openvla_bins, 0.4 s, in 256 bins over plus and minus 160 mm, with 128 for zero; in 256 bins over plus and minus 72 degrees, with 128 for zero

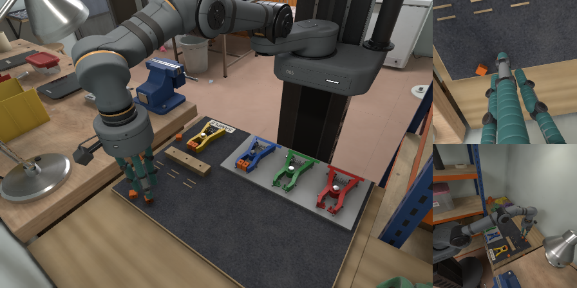R -165 99 610, 6 76 65, 100 0 -10, 32. Base. Camera 529, -7 -76 -65

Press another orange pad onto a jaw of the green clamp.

128 144 133 128 128 128 64 128 128 128
